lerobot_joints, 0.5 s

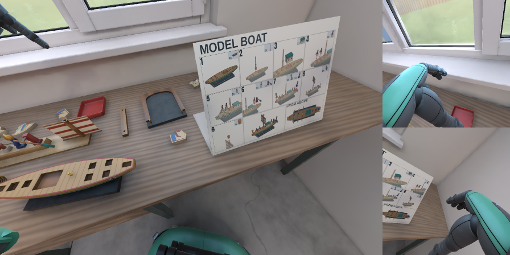R joints 85 101 -12 130 93 -85 33, 419 -341 347, 33 -11 -94, 94 1 33, 96, tips 15 -12 123, 21 106 124, 4 106 125, -13 107 122, -28 104 102. L joints 71 89 -18 117 51 -97 89, 524 491 292, 49 5 -87, -32 -92 -24, 96, tips 15 11 123, 24 -104 124, 6 -105 125, -10 -40 66, -22 -39 59. Torso joints 107. Base. Camera 226 17 366, 61 16 -77, 18 -98 -6
{"right_j1.pos": 85.2, "right_j2.pos": 100.5, "right_j3.pos": -11.5, "right_j4.pos": 129.7, "right_j5.pos": 93.4, "right_j6.pos": -85.2, "right_j7.pos": 33.2, "right_grip.pos": 100, "right_thumb_x.pos": 15.0, "right_thumb_y.pos": -12.1, "right_thumb_z.pos": 123.1, "right_index_x.pos": 21.1, "right_index_y.pos": 105.7, "right_index_z.pos": 124.2, "right_middle_x.pos": 4.0, "right_middle_y.pos": 106.3, "right_middle_z.pos": 125.3, "right_ring_x.pos": -12.5, "right_ring_y.pos": 106.7, "right_ring_z.pos": 121.6, "right_little_x.pos": -28.1, "right_little_y.pos": 104.4, "right_little_z.pos": 102.2, "left_j1.pos": 71.3, "left_j2.pos": 89.1, "left_j3.pos": -18.4, "left_j4.pos": 116.6, "left_j5.pos": 51.3, "left_j6.pos": -96.8, "left_j7.pos": 89.1, "left_grip.pos": 100, "left_thumb_x.pos": 15.0, "left_thumb_y.pos": 11.3, "left_thumb_z.pos": 123.0, "left_index_x.pos": 23.6, "left_index_y.pos": -104.3, "left_index_z.pos": 124.4, "left_middle_x.pos": 5.9, "left_middle_y.pos": -105.3, "left_middle_z.pos": 125.3, "left_ring_x.pos": -10.3, "left_ring_y.pos": -40.1, "left_ring_z.pos": 66.3, "left_little_x.pos": -21.7, "left_little_y.pos": -38.8, "left_little_z.pos": 59.5, "t1.pos": 106.8, "forward.pos": 0.0, "left.pos": 0.0, "turn_left.pos": 0.0}

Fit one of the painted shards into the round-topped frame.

{"right_j1.pos": 85.2, "right_j2.pos": 100.3, "right_j3.pos": -11.3, "right_j4.pos": 129.7, "right_j5.pos": 93.3, "right_j6.pos": -85.5, "right_j7.pos": 33.3, "right_grip.pos": 100, "right_thumb_x.pos": 14.9, "right_thumb_y.pos": -12.0, "right_thumb_z.pos": 123.1, "right_index_x.pos": 21.1, "right_index_y.pos": 105.6, "right_index_z.pos": 124.2, "right_middle_x.pos": 3.9, "right_middle_y.pos": 106.3, "right_middle_z.pos": 125.3, "right_ring_x.pos": -12.6, "right_ring_y.pos": 106.7, "right_ring_z.pos": 121.6, "right_little_x.pos": -28.1, "right_little_y.pos": 104.3, "right_little_z.pos": 102.2, "left_j1.pos": 71.5, "left_j2.pos": 116.6, "left_j3.pos": -43.2, "left_j4.pos": 117.9, "left_j5.pos": 54.2, "left_j6.pos": -60.4, "left_j7.pos": 70.0, "left_grip.pos": 100, "left_thumb_x.pos": 15.0, "left_thumb_y.pos": 12.0, "left_thumb_z.pos": 123.1, "left_index_x.pos": 23.7, "left_index_y.pos": -104.4, "left_index_z.pos": 124.3, "left_middle_x.pos": 5.9, "left_middle_y.pos": -105.1, "left_middle_z.pos": 125.3, "left_ring_x.pos": -10.4, "left_ring_y.pos": -40.2, "left_ring_z.pos": 67.0, "left_little_x.pos": -21.5, "left_little_y.pos": -38.8, "left_little_z.pos": 59.3, "t1.pos": 106.5, "forward.pos": 0.1, "left.pos": 0.0, "turn_left.pos": 0.0}
